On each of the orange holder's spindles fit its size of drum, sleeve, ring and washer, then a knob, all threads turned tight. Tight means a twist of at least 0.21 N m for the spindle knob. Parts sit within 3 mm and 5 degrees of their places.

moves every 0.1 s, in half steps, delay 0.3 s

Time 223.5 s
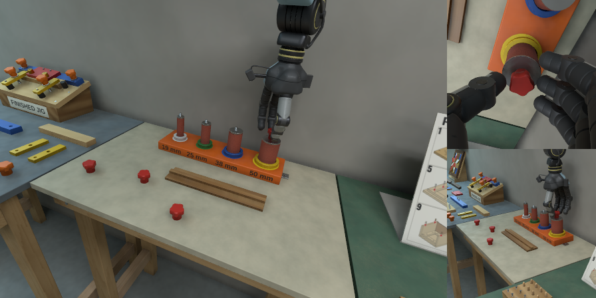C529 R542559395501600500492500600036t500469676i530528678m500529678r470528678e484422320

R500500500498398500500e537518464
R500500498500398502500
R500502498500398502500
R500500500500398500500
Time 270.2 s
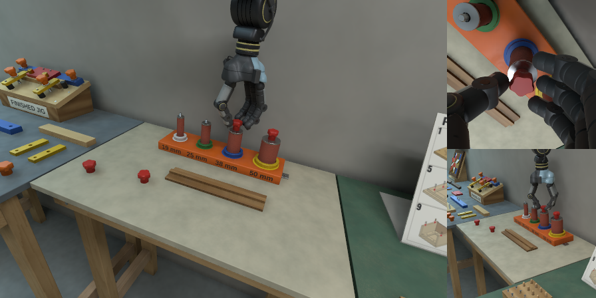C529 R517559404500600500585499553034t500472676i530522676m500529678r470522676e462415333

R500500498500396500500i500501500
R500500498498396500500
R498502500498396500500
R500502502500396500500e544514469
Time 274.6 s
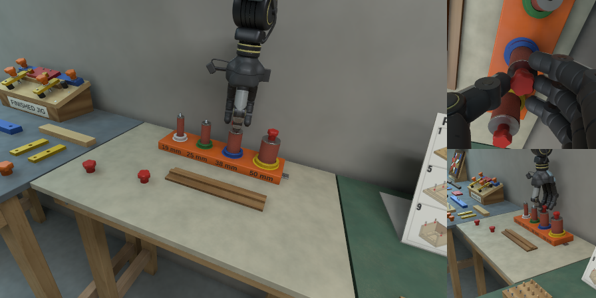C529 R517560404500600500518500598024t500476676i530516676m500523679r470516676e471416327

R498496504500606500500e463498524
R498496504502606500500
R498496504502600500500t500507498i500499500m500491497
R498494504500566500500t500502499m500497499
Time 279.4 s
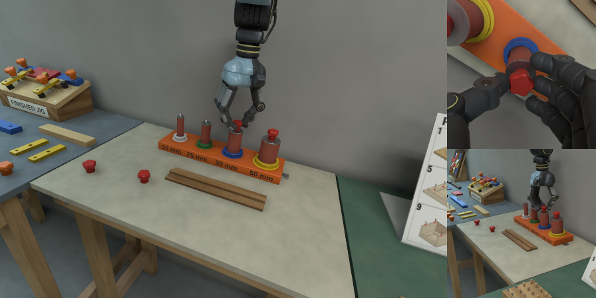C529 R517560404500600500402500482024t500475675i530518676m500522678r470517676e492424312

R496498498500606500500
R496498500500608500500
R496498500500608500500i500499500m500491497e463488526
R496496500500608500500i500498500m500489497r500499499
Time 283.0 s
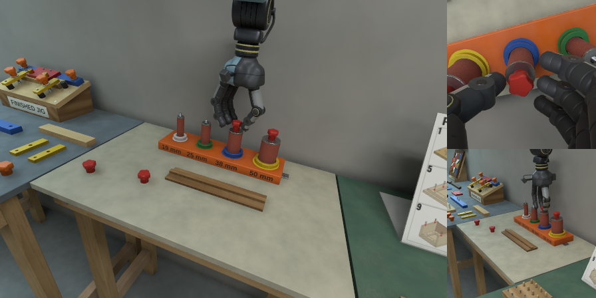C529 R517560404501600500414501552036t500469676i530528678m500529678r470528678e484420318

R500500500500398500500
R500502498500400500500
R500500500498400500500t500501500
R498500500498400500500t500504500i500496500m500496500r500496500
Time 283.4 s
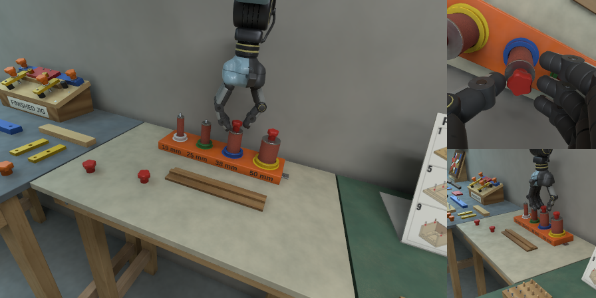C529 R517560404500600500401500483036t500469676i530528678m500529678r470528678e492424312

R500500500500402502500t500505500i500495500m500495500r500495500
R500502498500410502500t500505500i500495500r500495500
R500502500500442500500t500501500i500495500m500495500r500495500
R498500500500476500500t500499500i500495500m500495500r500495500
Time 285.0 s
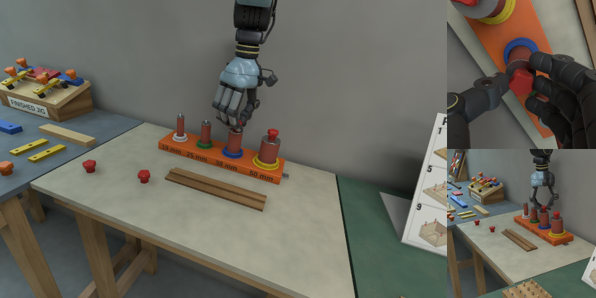C529 R517560404500600500419500442024t500475675i530517676m500523678r470516676e497427309

R496498498500606500500
R496498498500606500500t500510497r500499500
R496498498500606500500
R496498498500606500500
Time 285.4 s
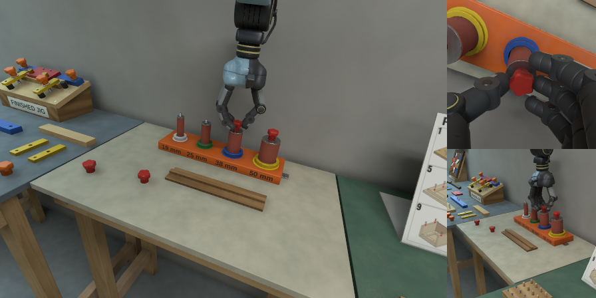C529 R517560404500600501400500508024t500476675i530516676m500523678r470516676e489423314

R496496500500606500500m500491497
R496496500500606500500i500499500
R496496500500606500500e463490526
R496496502500606500500
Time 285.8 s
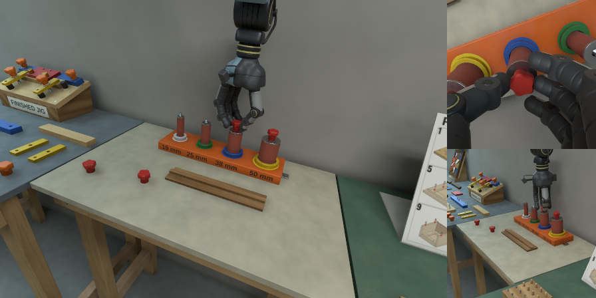C529 R517560404500600501431500573024t500476676i530516676m500523678r470515676e481419319

R496496502500604500500
R496496502500578500500t500504499m500495499
Rt500499500m500499500
Ri500501500m500501500r500501500
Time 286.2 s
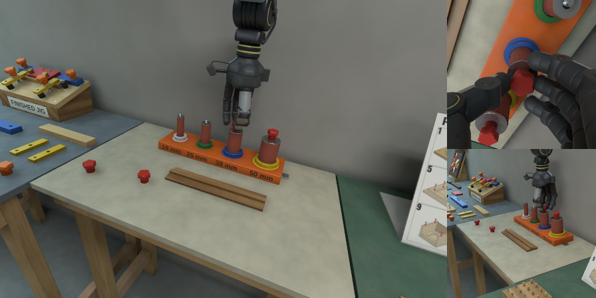C529 R517560404500600500498500600024t500477676i530515676m500524678r470515676e474417325

R498498502500498500500t500499500i500502500
R498498502500470498500m500501499r500502500
R500500500500430498500t500499500i500503500m500501500r500503500
R500500500500404500500t500495500i500507501m500505500r500507501
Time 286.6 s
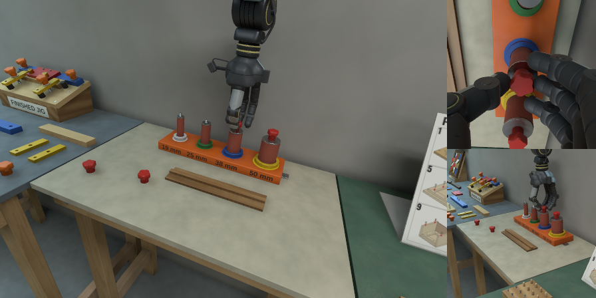C529 R517560404500600500531500595027t500475676i530515676m500525679r470515676e470416327

R500500498498396502500t500494499i500509501m500504500r500509501
R500500500498396500500t500493500i500509502m500502500r500509502
R500500500500398500500t500498499
R500500500500398500500t500500501i500504501r500504501e544514469
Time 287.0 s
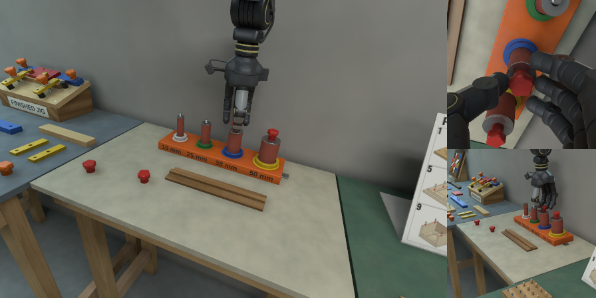C529 R517560404501600500491500600030t500473676i530519676m500526678r470518676e474417325

R500502498500398500500t500501500
R500502500500398500500
R500500500498398500500
R500500500498396500500
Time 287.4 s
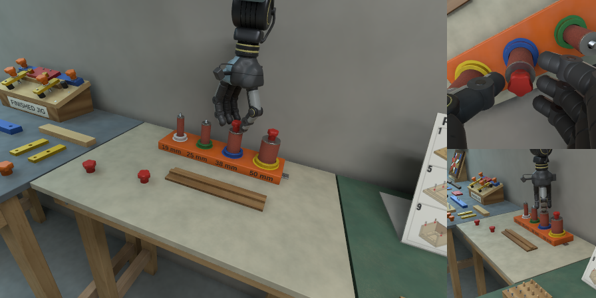C529 R517560404500600500428500569037t500468676i530527678m500528678r470527678e482419319

R500502500498396500500
R500500500500398502500
R498500500500400502500
R500500500500400500500e542528471
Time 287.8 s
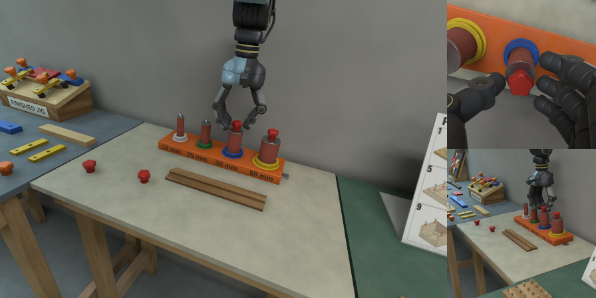C529 R517560404501600500400501504036t500469676i530528678m500528678r470528678e489422314

R498502500500402500500t500503500i500498500m500497500r500498500
R500502498500402500500t500505500i500495500m500494500r500495500
R500502498498406500500
R500500500500436500500t500505500i500495500m500494500r500495500
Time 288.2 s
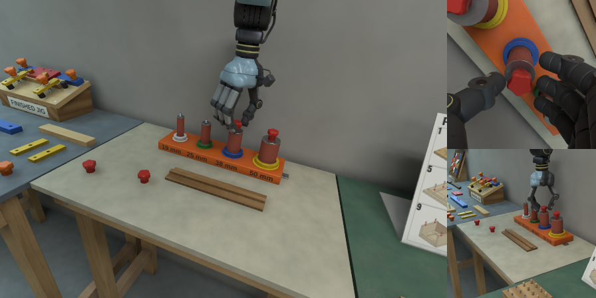C529 R517560404500600500422500437036t500469676i530528678m500528678r470528678e497427308

Rt500499500i500495500m500495500r500495500
R498500500500496500500t500501500i500501500m500499500r500499500
Rt500505498i500499499m500498498r500499499
Rt500510497i500498499m500496498r500498499
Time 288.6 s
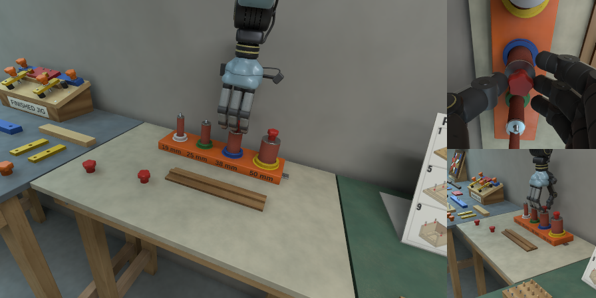C529 R517560404501600500472500404027t500473676i530524678m500523678r470523678e503432304

R500500500500518500500t500517494i500493498m500492497r500494498
R500498500500554500500t500524490i500489496m500487495r500490496
R500498498500586500500t500526489i500489496m500485495r500490496
R498498498500598500500i500492497m500483494r500491497
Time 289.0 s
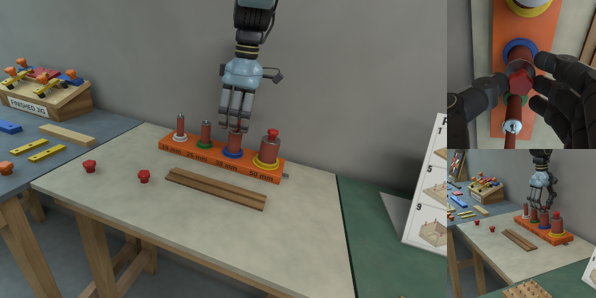C529 R517560404501600500474500403025t500474676i530522677m500522678r470521677e503433304

R498496496502602500500m500481494r500495499e468474518
R497496496502604500500i500498500
R497496496500604500500
R497496496500602500500
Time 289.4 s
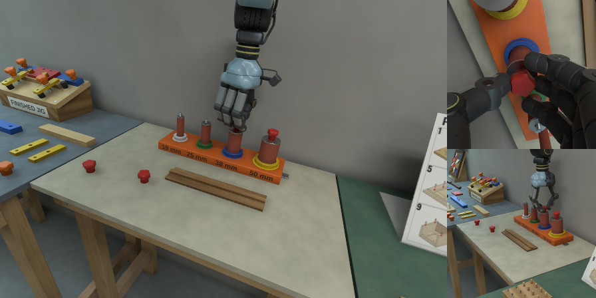C529 R517560404500600500432500427023t500477675i530510674m500523678r470511674e499429308

R495496495500598498500
R495494495500596498500
R494494497500596500500
R494494497500596500500
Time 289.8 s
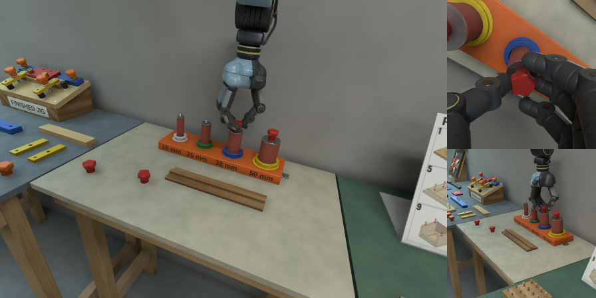C529 R517560404500600500401500488023t500478675i530509673m500524678r470508673e492424312

R494494497500596500500t500523490
R492494499500596498500e463484522
R488494497500596500500t500524489m500481494e463484522
R486494496500596500500e461484524
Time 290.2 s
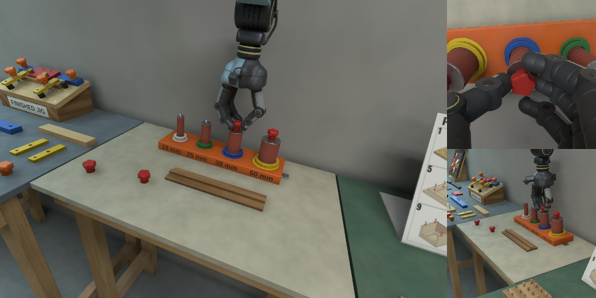C529 R518561404500600500414499551023t500478675i530509673m500524679r470508673e485421317

R492496503500596500500t500524489i500498500m500478493r500498500
R489496505500596500500
R485494504500596500500
R485494508502596500500
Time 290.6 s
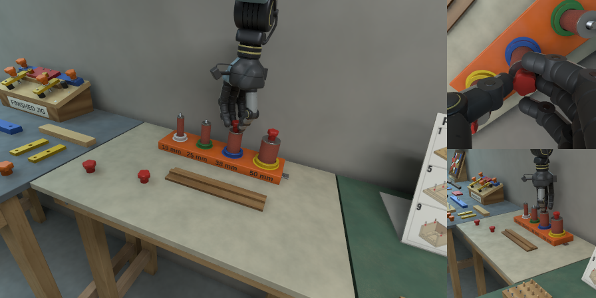C529 R518560403500600500454500589023t500480674i530509673m500526680r470508673e478418321

R487494510502596500500
R486494512502572500500
R486494512500538500500t500521490
Rm500479492r500501500
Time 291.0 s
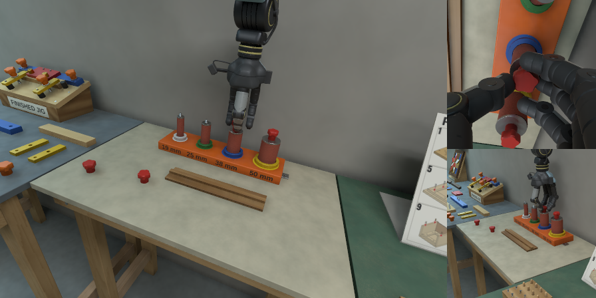C529 R518561402500600500526500597020t500482674i530506673m500525680r470506673e471416327

R490494515t500520491m500479493
Ri500503501
Rt500514494i500502500m500485495
Rt500504498i500501500m500496499
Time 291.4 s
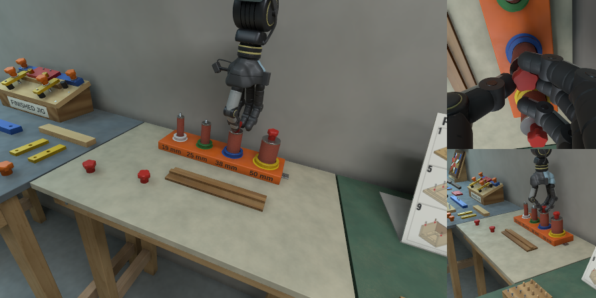C529 R518561402500600500554500584020t500482674i530505673m500525680r470506673e468416329

Rt500499500m500501500
hold
Ri500502500m500501500r500501500
Rt500502499m500501500r500502500
R502498502t500500499i500504501m500503500r500504501
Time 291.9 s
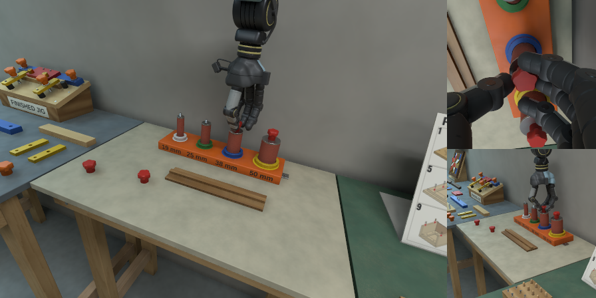C529 R518560402500600500554500584024t500479675i530505673m500526680r470507673e468416329

Rt500495499i500513503m500505499r500513502
Rt500489500i500520504m500506499r500518504
R500500500500502500500t500488500i500519504m500503498r500517503
Rt500492501i500513503m500500499r500512503
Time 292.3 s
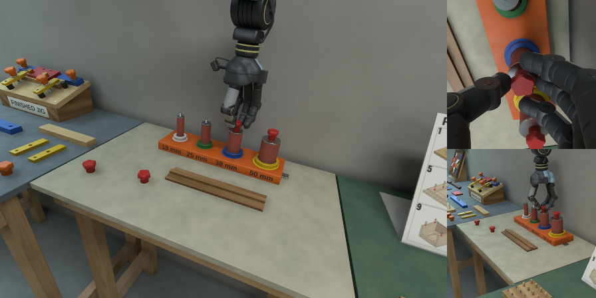C529 R517560404500600500555500584028t500476675i530507673m500528680r470509673e467416330

R498500502t500498500i500507501
Rt500502501r500504501
Ri500502500
hold
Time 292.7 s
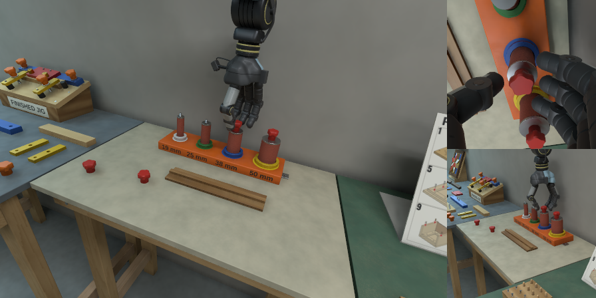C529 R517560404500600500556500583043t500466675i530527677m500532678r470527677e467416330

hold
hold
R500480498
R498460498500496500500
R487448492500476500500
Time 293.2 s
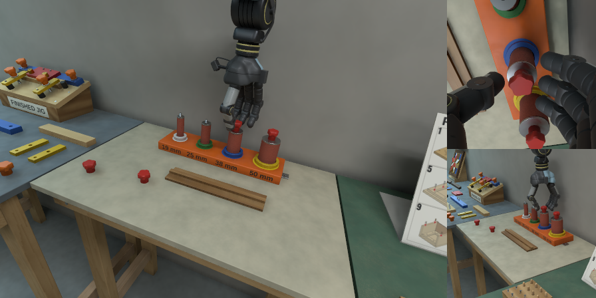C529 R517560404500600500556500583040t500467676i530530678m500531678r470530678e467416330

R474456485500454500500
R459476475498436500500
R448494466498424500500
R438510464498418502500
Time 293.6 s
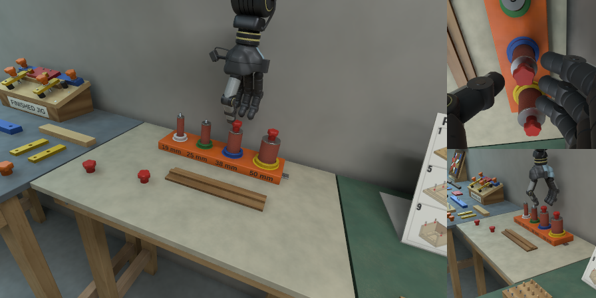C529 R515553403500600500547500588040t500468676i530530678m500531678r470530678e465413327

R438516462498418502500
R440520465496420500500e506486468
R442522465498420500500e508488471
R442524465498420500500e507490475
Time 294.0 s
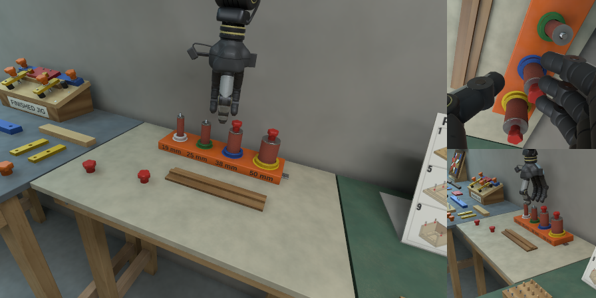C529 R504552396500600500495500600040t500468676i530530678m500531678r470530678e464407319

R444524465498418500500
R442526465498418500500
R442528465496420500500
R442530465498420500500
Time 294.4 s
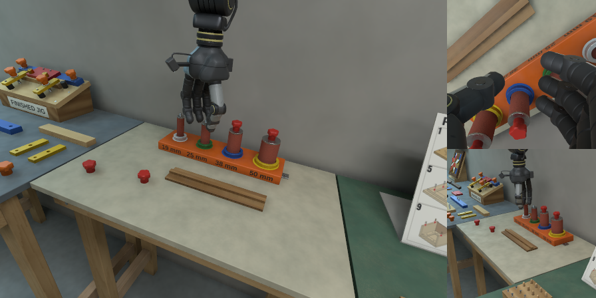C529 R493556389502600499442502582040t500468676i530530678m500531678r470530678e465404313

R444530465498420500500
R444530465498418500500
R445532467498418500500
R444534467500420500500
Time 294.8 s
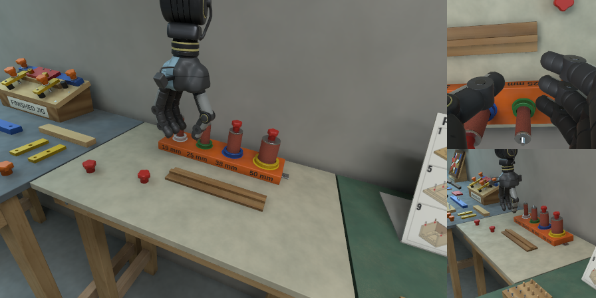C529 R481562382503600499407503537040t500468676i530530678m500531678r470530678e465403310

R446534465500420498500
R448536466500420498500
R447536470500420500500
R457536475500430500500e519516510
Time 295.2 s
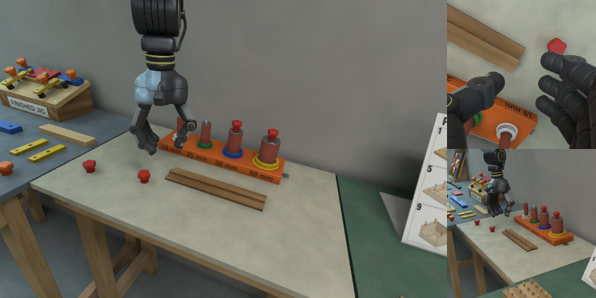C529 R470568375504600501402504481040t500468676i530530678m500531678r470530678e467403309

R470532480500444500500e517516512
R481522490500466500500e511512509
R493508495
hold
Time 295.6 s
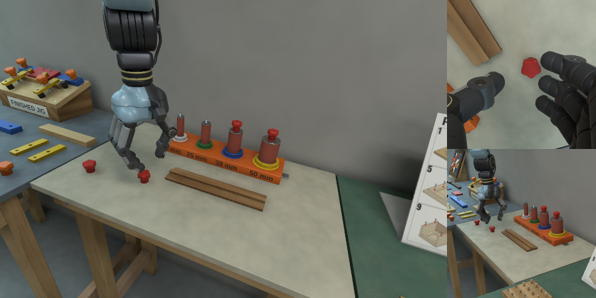C529 R460575369504600504425505434040t500468676i530530678m500531678r470530678e468405311

hold
hold
R500520502
R498534500
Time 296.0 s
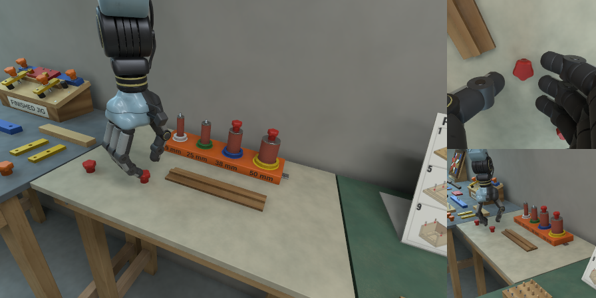C529 R458577368503600504433505426040t500468676i530530678m500531678r470530678e470406312

R498524500
R498502500
R500506498
R500526500
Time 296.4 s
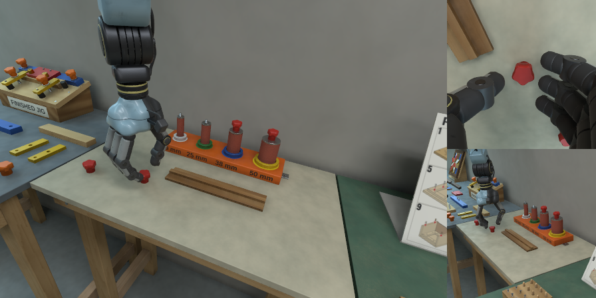C529 R458582368503600504432505427040t500468676i530530678m500531678r470530678e470408315

R502534502
R500526500
hold
R500504500
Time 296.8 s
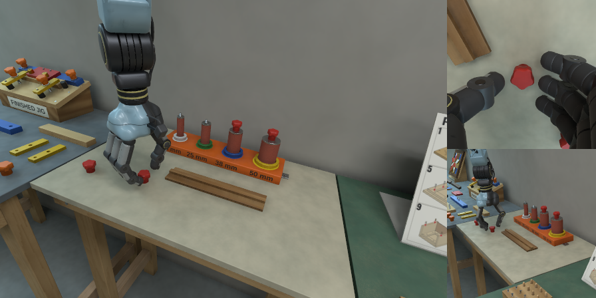C529 R458585369503600504432505427040t500468676i530530678m500531678r470530678e470410318

hold
Rt500502500i500499501m500497500r500498500
Rt500506500i500496501m500494500r500495500
Rt500509500i500492500m500491500r500491500
Rt500505500i500494500m500494500r500495500
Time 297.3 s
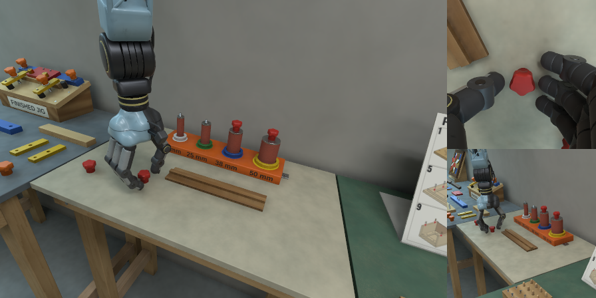C529 R458587368503600504432505427040t500468676i530530678m500531678r470530678e470412321

Rt500505500i500494500m500494500r500495500
Rt500501500i500499500m500498500r500499500
Rt500504499i500499500m500497499r500499500
Rt500507498i500499499m500495498r500498499
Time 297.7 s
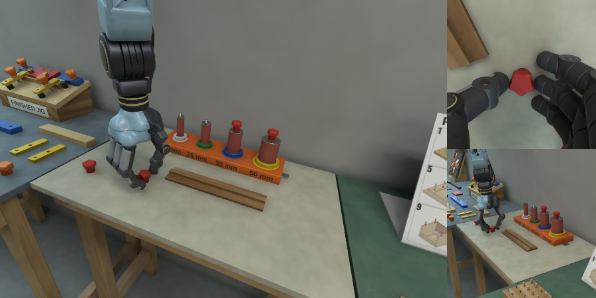C529 R458587368503600504432505427028t500474676i530524678m500525679r470524678e470412321

Rt500509497i500497499m500494498r500497499
hold
Ri500497499m500492497r500497499
hold
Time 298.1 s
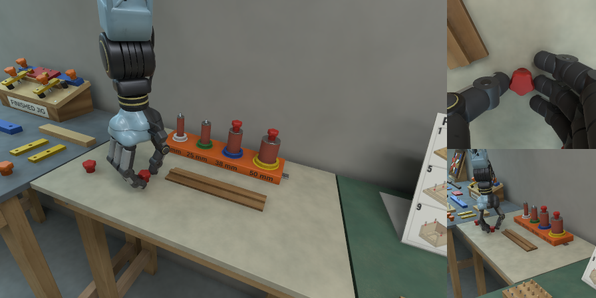C529 R458587368503600504432505427027t500474676i530522678m500524679r470522678e470412321

hold
R500490500
R502478502498498500500
R509460509498492500500
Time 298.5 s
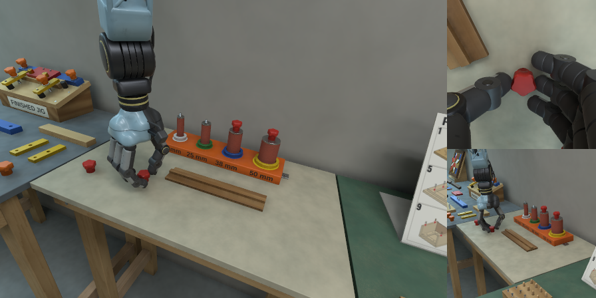C529 R458587368503600504432505427025t500477675i530519677m500525679r470519677e470412321

R518448520498486502500
R531438540500478502500
R546434556500474502500
R556436567498472502500
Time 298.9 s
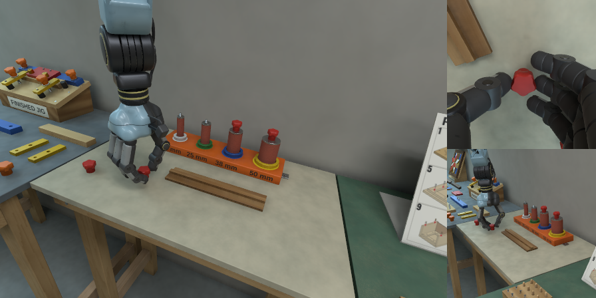C529 R459583369503600503434505425025t500477675i530519677m500525679r470519677e471410317

R562442574498470502500
R563446578498470502500
R563450578498470502500
R565454578498470502500
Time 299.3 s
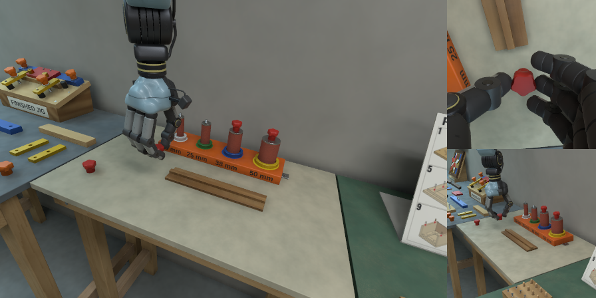C529 R467570379502600503447504415025t500477675i530519677m500525679r470519677e479410306

R565458580498470500500
R565464580498472500500e540548519
R559470576500474500500
R549486558500480500500
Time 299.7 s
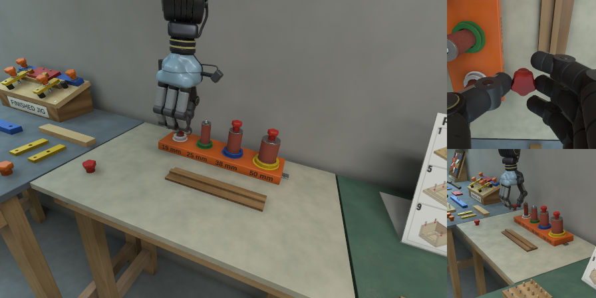C529 R480559395500600501466501406025t500477675i530519677m500525679r470519677e488416305

R533498540500486500500
R514504520
R505502507500498498500
hold
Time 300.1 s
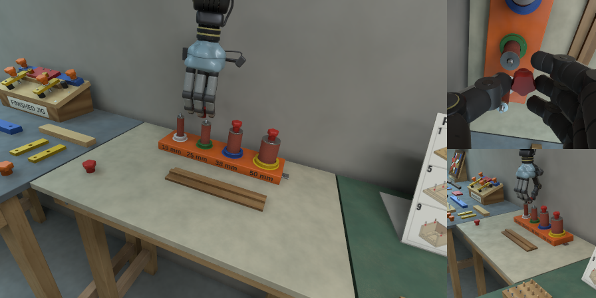C529 R492553409500600500484500401025t500477675i530519677m500525679r470519677e495426309

hold
hold
R500506502
R498512504
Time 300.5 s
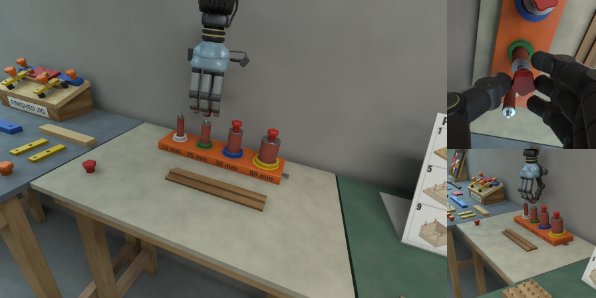C529 R494554412500600500487500401025t500477675i530519677m500525679r470519677e496428311

R498516504
R500516502
R500512500
R500510500
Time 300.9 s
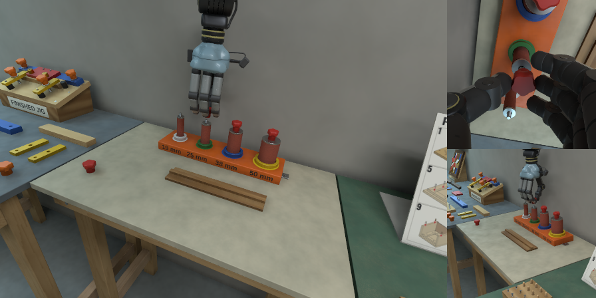C529 R494555412500600500487500401025t500477675i530519677m500525679r470519677e496429312

R500508500
R500508500
hold
Rt500505499m500490497
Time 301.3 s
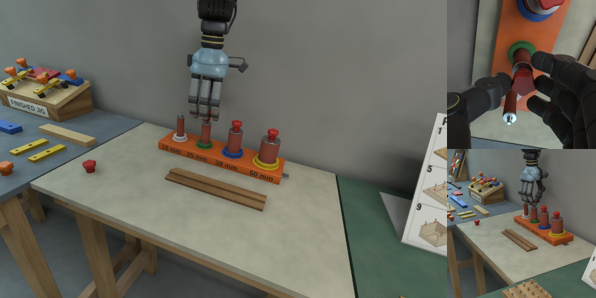C529 R494558413500600500487500401025t500477675i530519677m500525679r470519677e497430313

hold
R500502500
hold
R500502500500520500500t500508498i500498500m500488497r500498500
R500502500500558500500
R500502498500588500500t500509497
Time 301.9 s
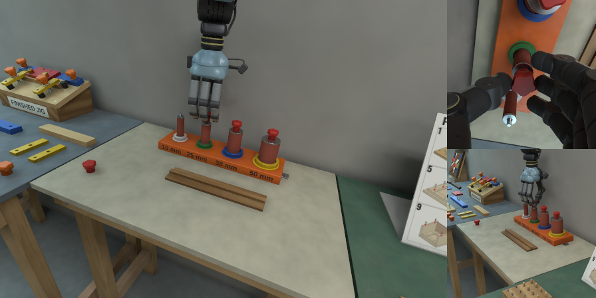C529 R494559413500600500487500401025t500477675i530519677m500525679r470519677e497430313

R500500498502600500500i500498499m500487496r500498499
R498500498502600500500
R498500498500602500500e461476520
R498500498500602500500
